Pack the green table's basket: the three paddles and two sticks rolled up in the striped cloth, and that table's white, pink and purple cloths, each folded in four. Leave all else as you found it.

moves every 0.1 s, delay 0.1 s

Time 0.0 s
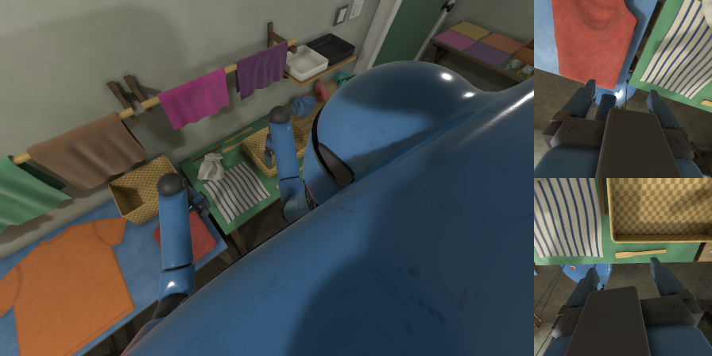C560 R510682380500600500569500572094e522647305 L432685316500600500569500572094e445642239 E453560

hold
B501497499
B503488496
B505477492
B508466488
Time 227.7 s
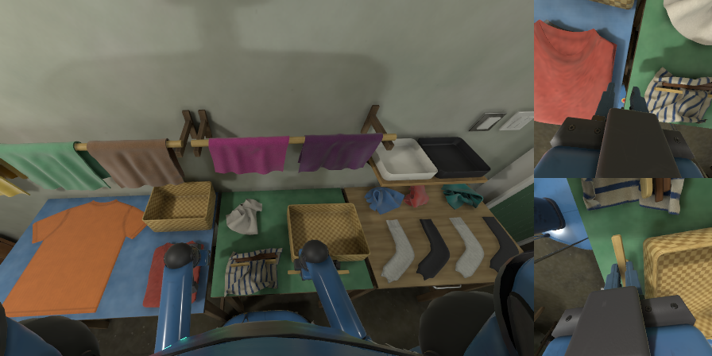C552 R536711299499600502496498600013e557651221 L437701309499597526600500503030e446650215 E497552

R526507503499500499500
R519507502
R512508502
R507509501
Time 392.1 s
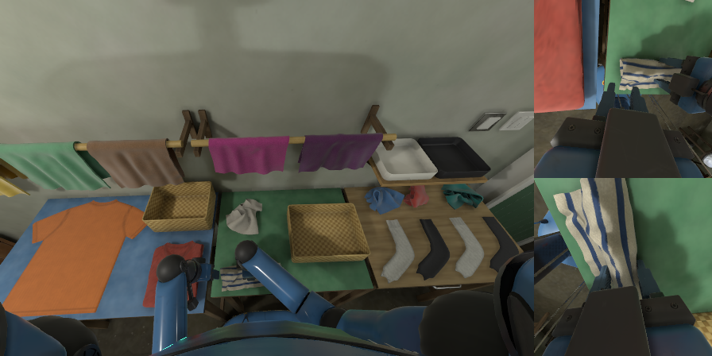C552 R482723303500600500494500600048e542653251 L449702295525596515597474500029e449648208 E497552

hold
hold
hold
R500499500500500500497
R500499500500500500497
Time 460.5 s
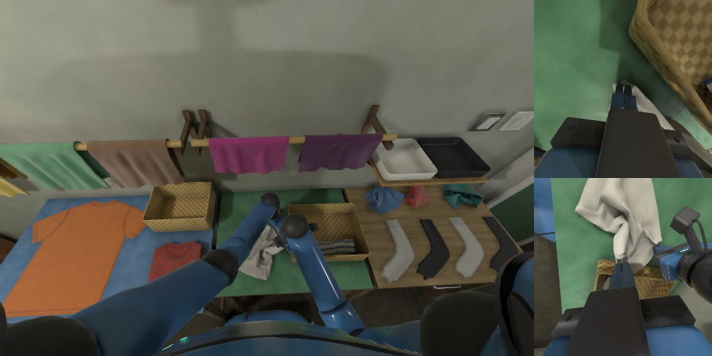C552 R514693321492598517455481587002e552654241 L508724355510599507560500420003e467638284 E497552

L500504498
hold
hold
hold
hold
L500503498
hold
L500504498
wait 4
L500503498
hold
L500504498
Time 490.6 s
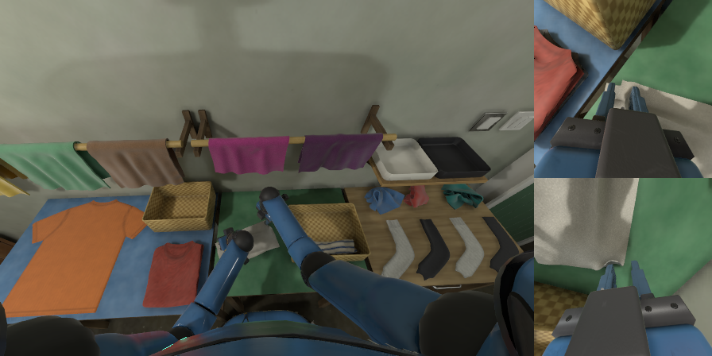C552 R498719360493599510434488574030e533643283 L452716336456582537584523549029e445654242 E497552

R500488497500507500500 L499488499496503495500
R499487496500510500500 L499487500496503495500
R499487495500512501500 L499486500496503494500
R500486494500514501505 L499485500496504493500
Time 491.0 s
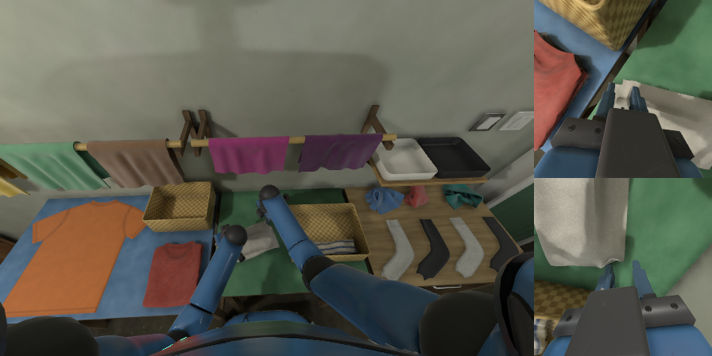C552 R498714359493599511443487581034e534644280 L451710335464587534588519544029e444654241 E497552

R500485494500516501500 L499485499495504493500
R500485493500517502500 L499485499495504493500
R499485493501517502500 L499486500495504493500
R499486493501517501504 L499486500495504493500
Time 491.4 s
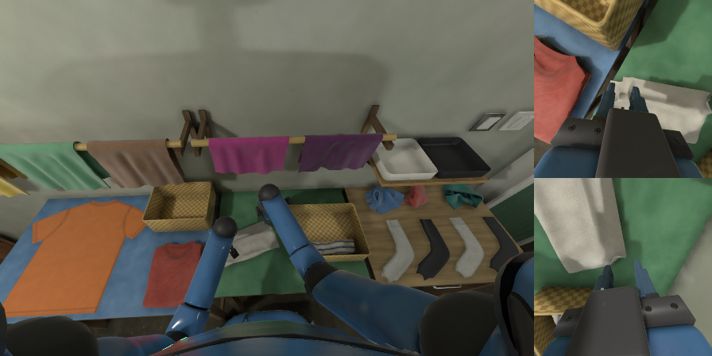C552 R498707356494599514466485593039e535646276 L451704335476593529592512537029e444654241 E497552

R500486494500517502500 L499487500496503493500
R500487494500516502500 L499488499496503494500
R500489494500515501500 L499489499496503494500
R500490495500513501500 L499490499496502495500
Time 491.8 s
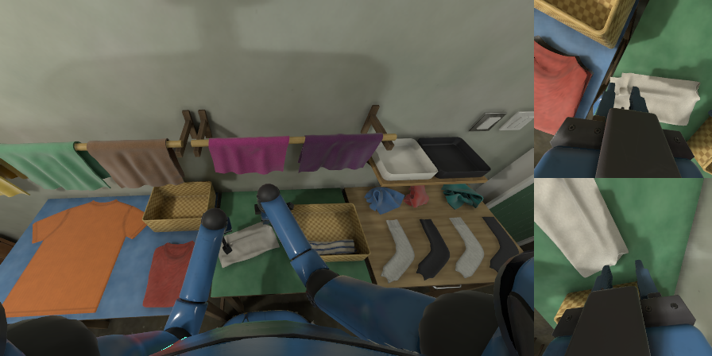C552 R497701353495599516491484598043e536647273 L450698335487596524595504531029e444654243 E497552

R499491496500510502500 L500492500497502496500
R499494497501507501500 L500494500498501497500
R500497499500504500500 L500496500499500498500
hold
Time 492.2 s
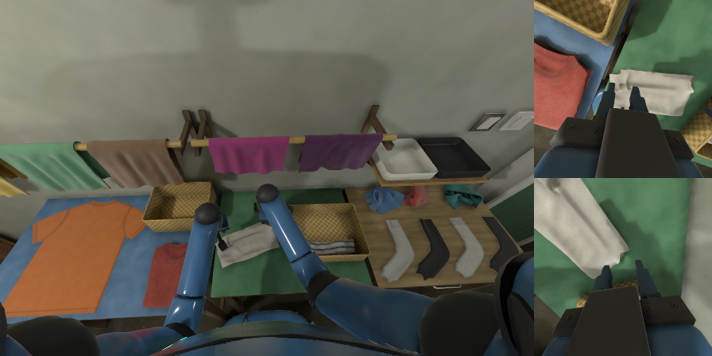C552 R497698351496598517505483598043e536648271 L450695335494598520596500529029e444653245 E497552

R500499500500500500500
hold
L500501500
R500502500499504501500 L500503500499500500500
R499504500499509502500 L500504500498500499496
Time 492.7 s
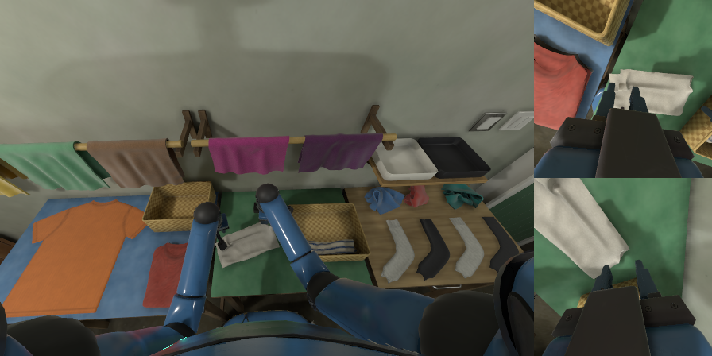C552 R497697351496598517505483598043e536648271 L450695335494598520596500529029e444653245 E497552

R498504500499511502500 L501506500497499499500
R498504500498513502496 L501507500497498499493
R497505500497514502500 L501507501496498499500
R497505500497515502493 L501507501496499498496
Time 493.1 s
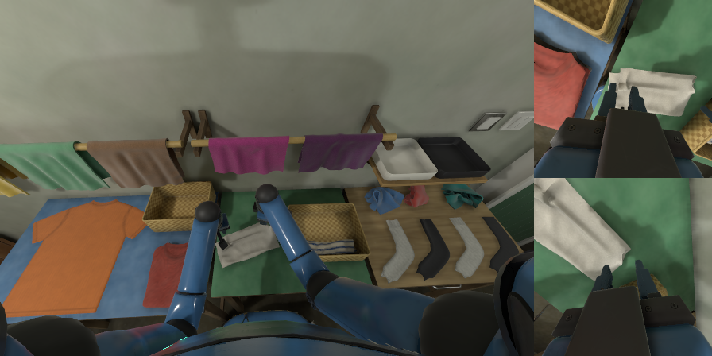C552 R497699351496599515522486597043e536648272 L450698335495599516595500531022e444653247 E497552

R497506500498517502500 L502508500496499498500
R497507500498518502500 L502509500496498498496
R498507500497518502500 L502510500496498499500
R498507500497517502496 L501510500496498499496
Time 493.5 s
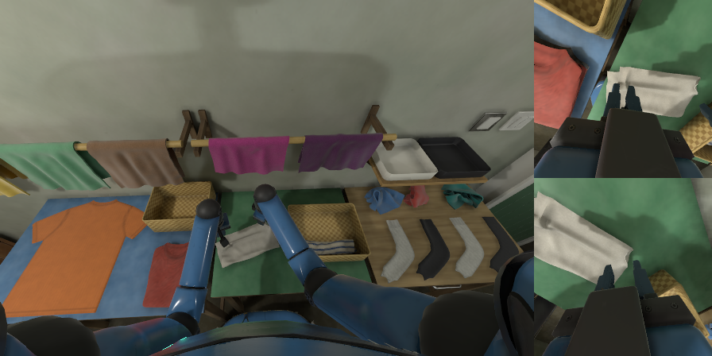C552 R495702352497599512546491588036e535647274 L451701335497600510594499533014e444653251 E497552

R497507501497517501500 L501510500496498498500
R497508500497518501500 L502511501496498498500
R497509500497517501500 L501512501497499499500
R498510500498516501500 L501512500497499500500
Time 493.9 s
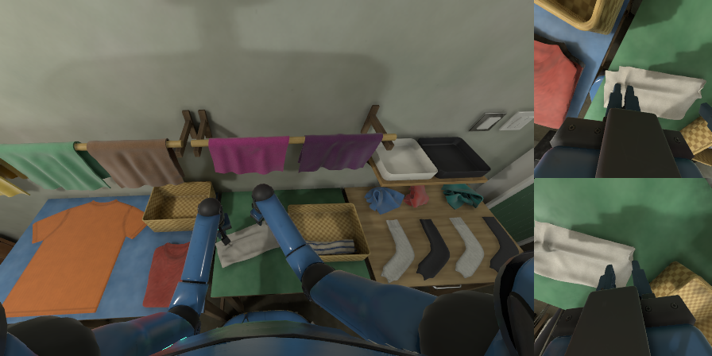C552 R494706352497600508569496572032e533646276 L452706335499600503593499536010e445652254 E497552

R498510500498515501500 L501512500
R498511499497513501497 L501512500499499499490
R498515500497512500500 L501515500
R498520500497512499500 L501519500500500500500
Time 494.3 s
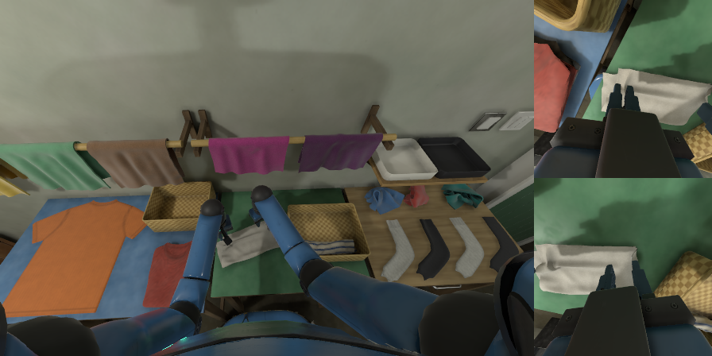C552 R493711352497600505584499555032e532644279 L452712335500600500593500538010e445652256 E497552

R498521500497510499500 L501519500
R499518499497508498500 L500515500
R499510499499505499500 L500508500
hold
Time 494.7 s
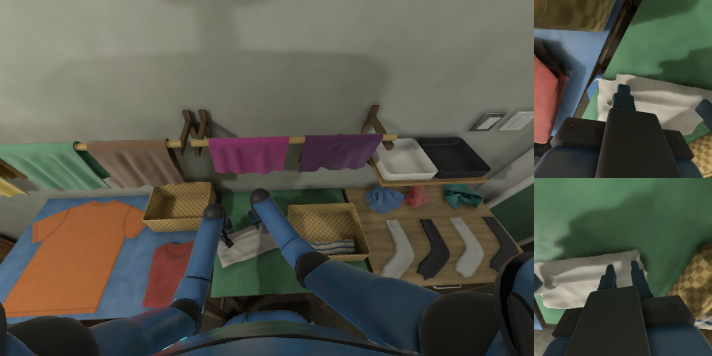C552 R492720352500600500591500540029e529641283 L453720336500600500593500538000e445652257 E497552

L500500499
hold
hold
hold
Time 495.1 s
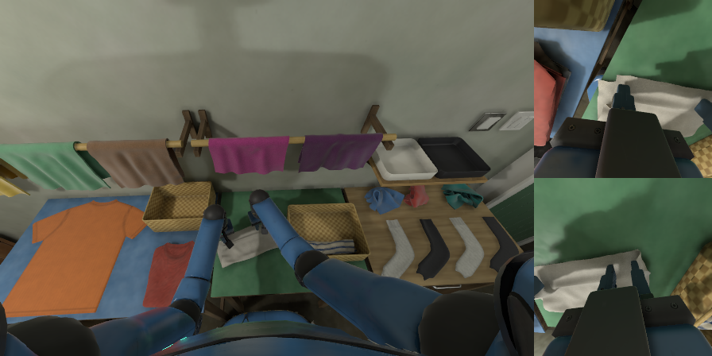C552 R492720352500600501592500539029e529641283 L452721336500600500593500538000e445652257 E497552

R500501501 L500501500
R500503501 L500503500
R500505500499500500500 L501504500
R500506500 L501504500
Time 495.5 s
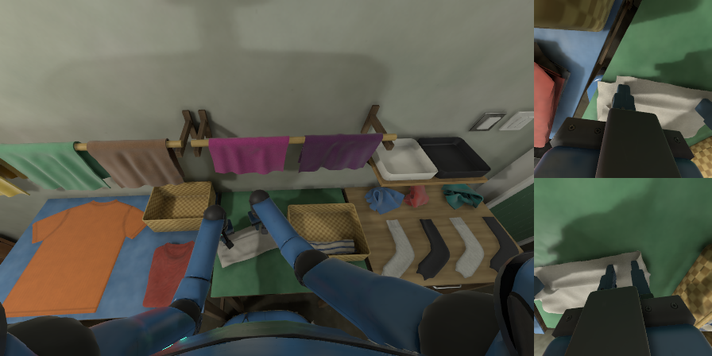C552 R492721352500600500592500539029e529641284 L452722336500600500593500538000e445652257 E497552

R500505500 L500504500
R500504501 L500504500501500500500
hold
hold
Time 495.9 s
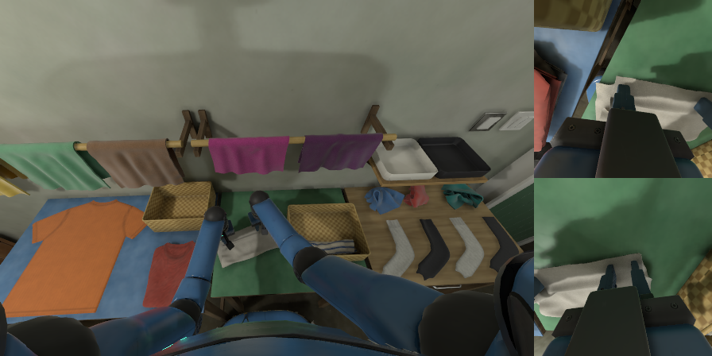C552 R492724352500600500592500539029e528640285 L453724336500600500593500538000e445652257 E497552

L500499500
hold
L500500500
R500501499 L500501500
L500501500
L500501500
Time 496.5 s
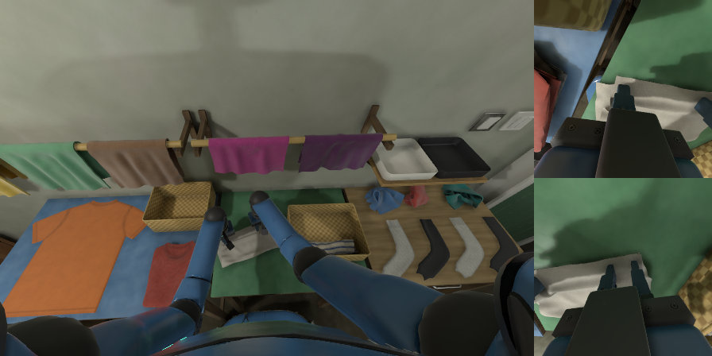C552 R492724352500600500592500539029e528640285 L453724336500600501593500538000e445652257 E497552

R500501500 L500501500
hold
R500501500 L499501499
R500502500 L498501498
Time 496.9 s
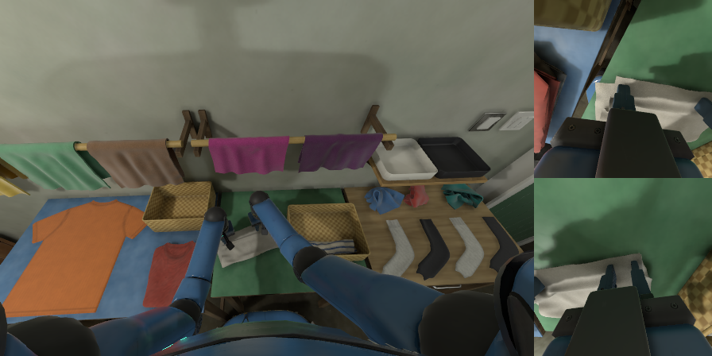C552 R492724352500600500592500539029e528640286 L453724336500600501593500538000e445652257 E497552

L496501497
L496502497
R500501500 L496502497
L496502496
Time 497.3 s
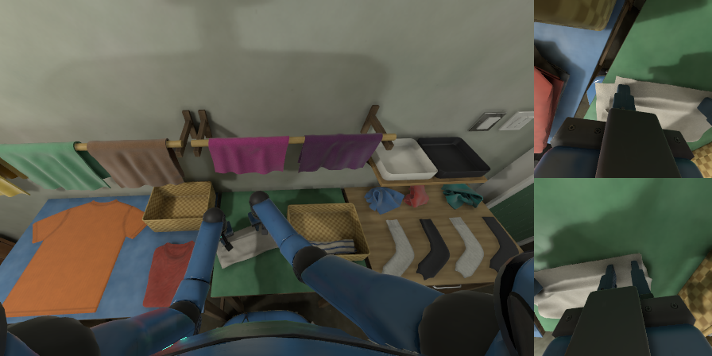C552 R492724352500600500592500539029e528640286 L451724335500600501593500537000e445652256 E497552

L496502496
L495502496
R501502500 L495502495
L495502495
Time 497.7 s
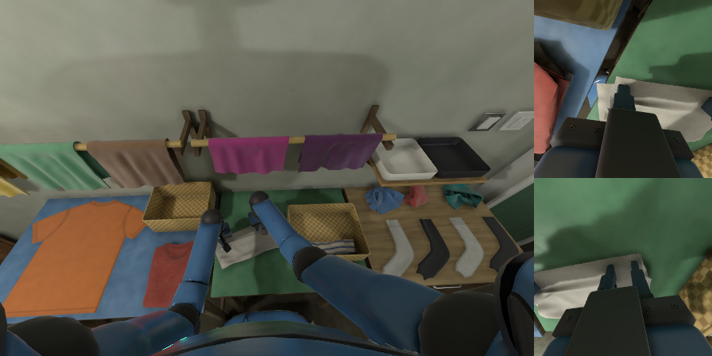C552 R492724352500600500592500539029e528640286 L450724334500600501593499537000e444652254 E497552

L495502495
R501501500 L495503496
L496503496
hold
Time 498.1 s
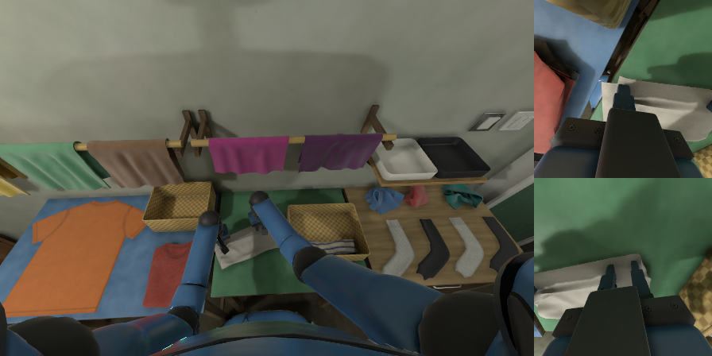C552 R492724352500600500592500539029e528640286 L448724332500600501593499537000e444653253 E497552

R500501500
hold
hold
R500491499 L499489499500500501500
R499480498500500500503 L499476499501500502510
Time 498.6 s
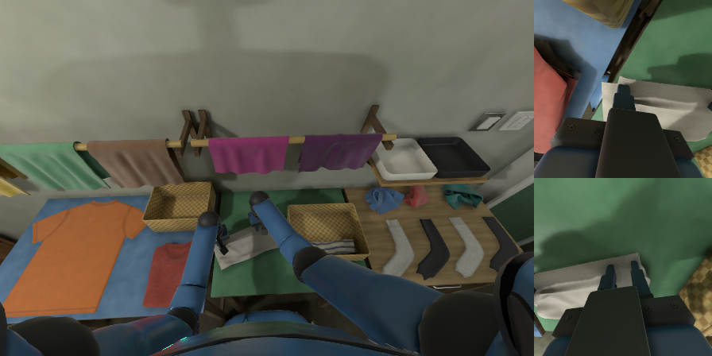C552 R492724352500600500592500539029e528640286 L447724332500600501593499537000e444653253 E497552

R497478496 L498469500503501502506
R497481493500500499506 L497469499505502502509
R495483492 L495469499506504503500
R492485490500499500506 L493469498507505503512
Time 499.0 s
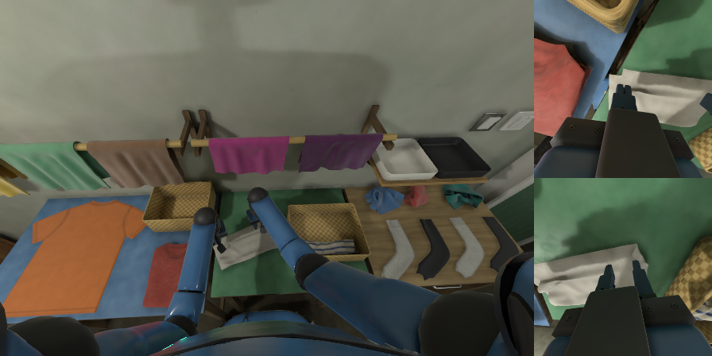C552 R491714350501600500592499539035e529642282 L446710331497600507594500535009e444653248 E497552

R491487488 L491469498508506502500
R490488488499499500505 L491470498508507503510
R490491487 L492470499508507503500
R490493487500500500505 L493470499509507503507
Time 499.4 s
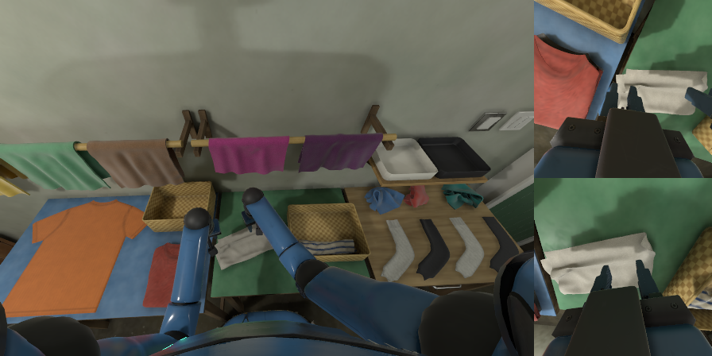C552 R487709345500600500591500541045e529644278 L443698331495598518596500527020e443654241 E497552

R488496487 L494468499510507502500
R487497487500500500506 L495467500510508502508
R486498486 L495467500511509502500
R485498487500500500504 L496467500512509501505
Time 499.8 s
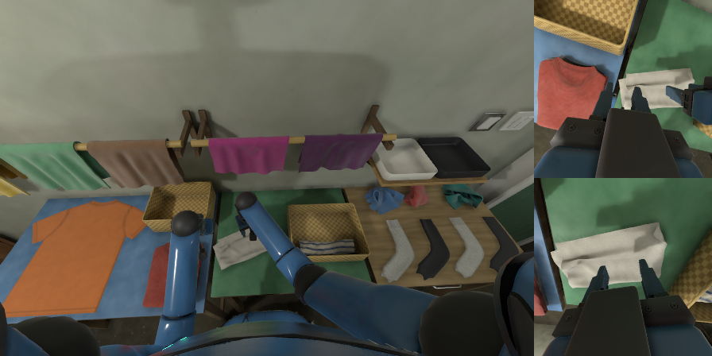C552 R481707339501600500591499541056e528645275 L440682330495593535599500514035e443654235 E497552

R487498489 L497472499510507501500
R490499491 L498479500508505501500
R495500495 L498489501505503501500
hold
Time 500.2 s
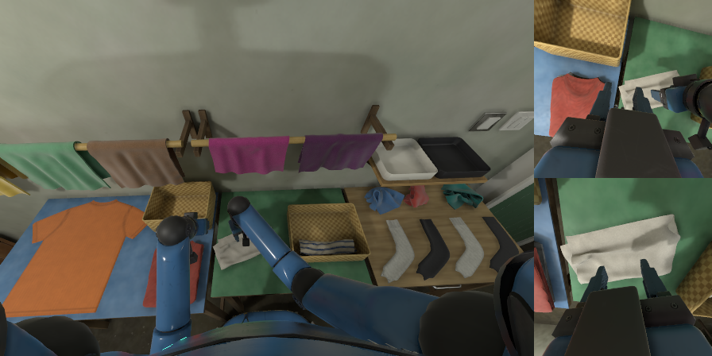C552 R476706335501600500591499541060e526645273 L439671330498587549600500504040e444653230 E497552

hold
L501500500
hold
R500504498
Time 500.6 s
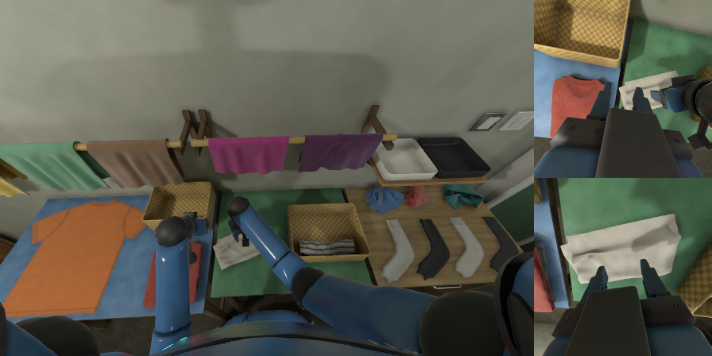C552 R476706334501600500591499541060e526645273 L439671330498587549600500504040e444653229 E497552

R500512495
R499518493499501501500
R499521494
R500522496
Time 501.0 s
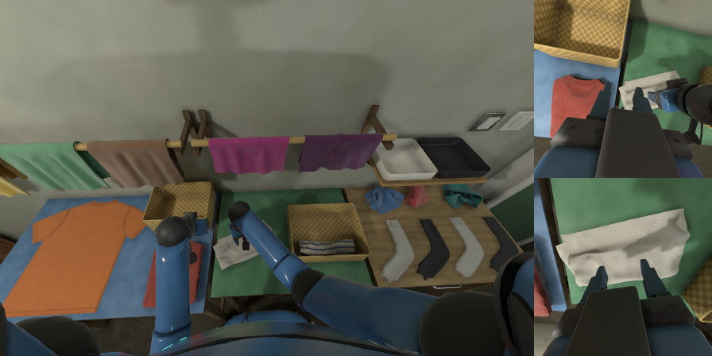C552 R475712332500600499592500540060e527645272 L439671330498587549600500504040e444653229 E497552

R500520498
R500517499
R500514499
R500509500
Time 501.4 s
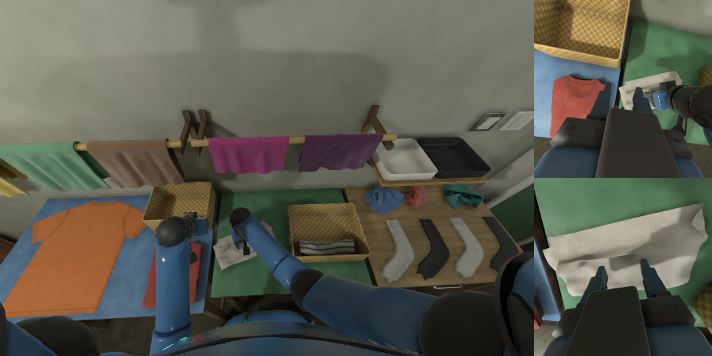C552 R476721331500600499592501540060e526645272 L439671330498587549600500504040e444653229 E497552

R500503500
hold
hold
R500501500
hold
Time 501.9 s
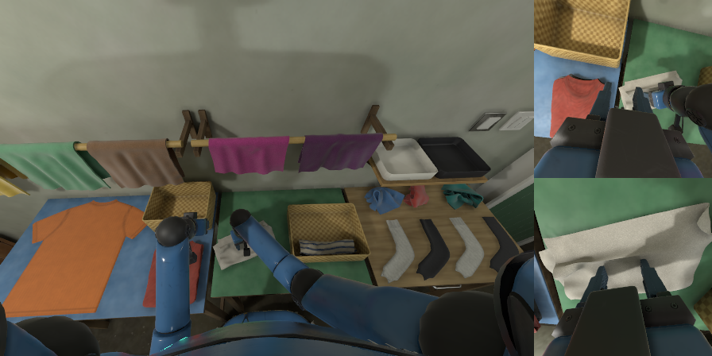C552 R475723331500600499592501540060e526645273 L439671330498587549600500504040e444653229 E497552

R500501500
R500501500
R500501500
R500501500
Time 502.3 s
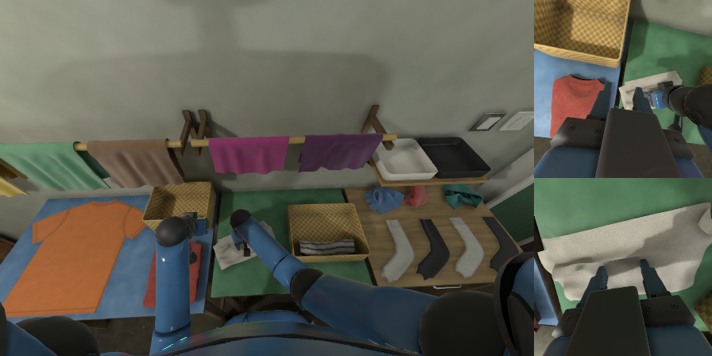C552 R475724331500600499592501540060e526645273 L439671330498587549600500504040e444653229 E497552

R501501499500500500494
hold
R500500500
hold
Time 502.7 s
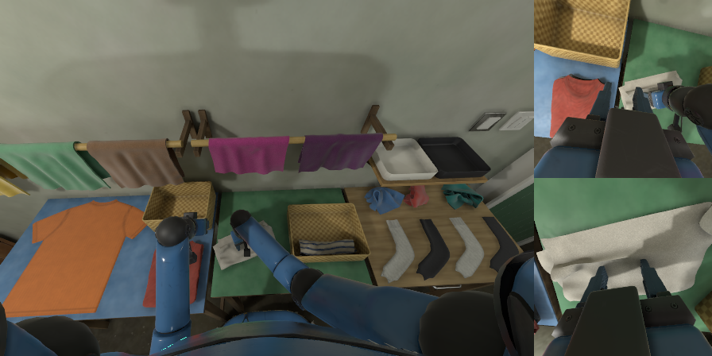C552 R476724331500600499592501540058e526645273 L439671330498587549600500504040e444653229 E497552

R500500500500500500494
hold
R500501500
R500502500
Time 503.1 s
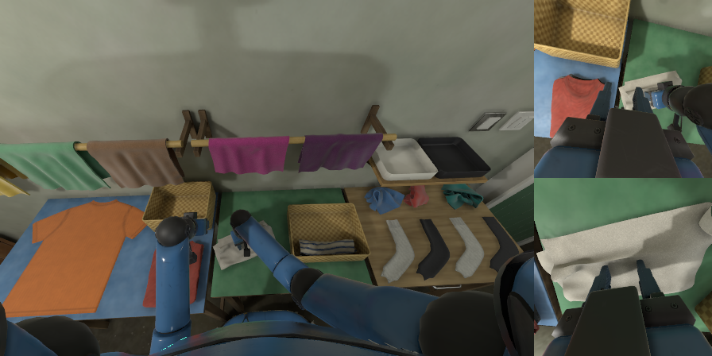C552 R476724331500600499592501540048e526645273 L439671330498587549600500504040e444653229 E497552

R500502500
R500503499
hold
hold
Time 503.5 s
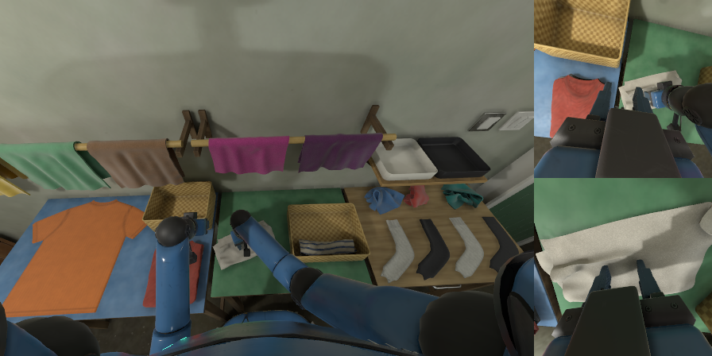C552 R475724332500600500592500540048e525645273 L439671330498587549600500504040e444653229 E497552

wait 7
R500502500
hold
hold
hold
hold
R500503499
hold
hold
R500502500
hold
hold
R500503499
hold
hold
R500502500
hold
hold
R500503499
hold
R500502499
hold
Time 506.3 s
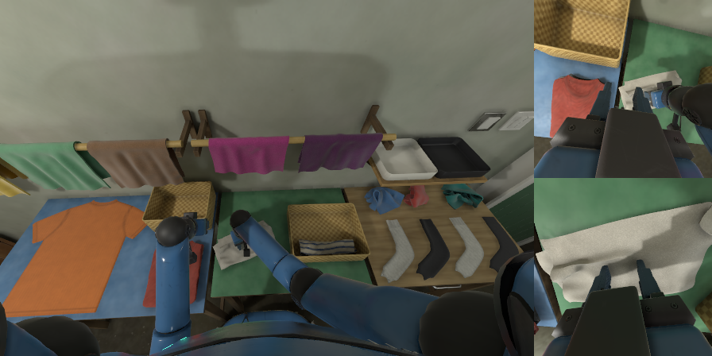C552 R475724332500600500592500540048e525645273 L439671330498587549600500504040e444653229 E497552

hold
R500503500
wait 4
R500502499
hold
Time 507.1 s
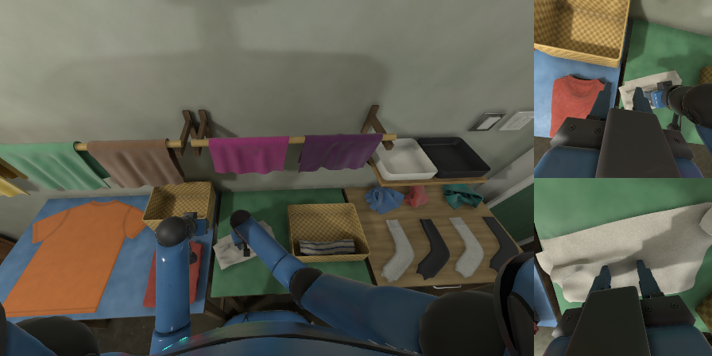C552 R475724332500600499592500540048e525645273 L439671330498587549600500504040e444653229 E497552

R500503500
hold
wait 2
R500502499
hold
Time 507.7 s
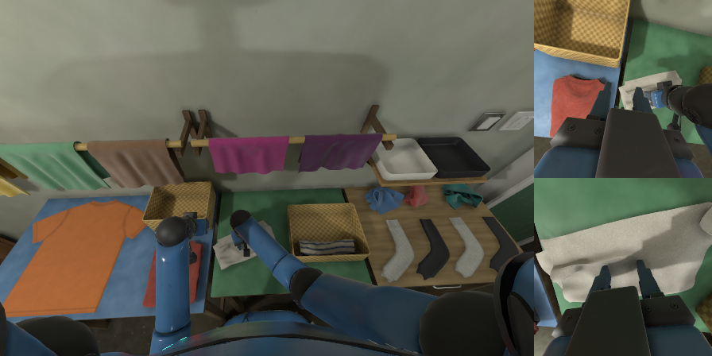C552 R475724332500600500592500540048e525645274 L439670330498587549600500504040e444653229 E497552

R500502499500500500492
hold
R500503499500500501492
hold
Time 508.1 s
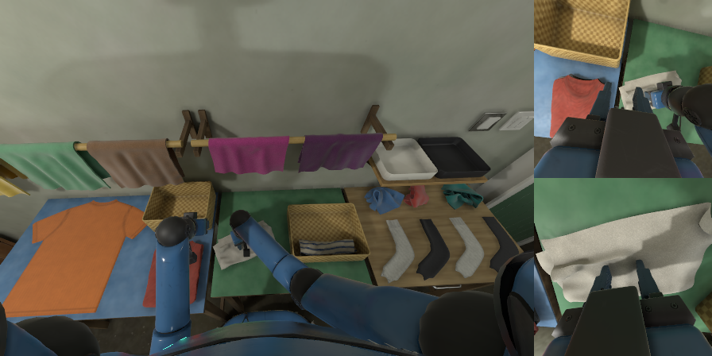C552 R475724332500600500592500540041e525645273 L439671330498587549600500504040e444653229 E497552

R501502500500500500494
hold
R500503499
hold
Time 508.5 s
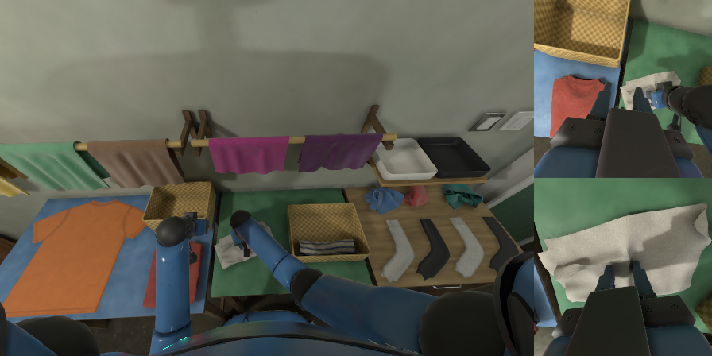C552 R475724332500600500592500540035e526645273 L439671330498587549600500504040e444653229 E497552

R500503499499500500494
hold
R501502500
hold
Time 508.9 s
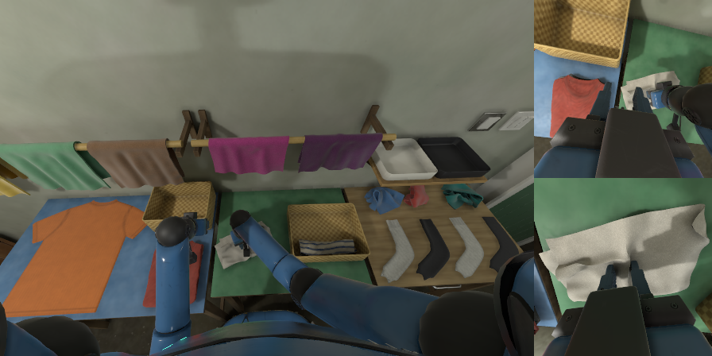C552 R475724332500600500592500540029e525645273 L439671330498587549600500504040e444653229 E497552

R501503500500501500493
hold
hold
R500502499
R500502499500500500494
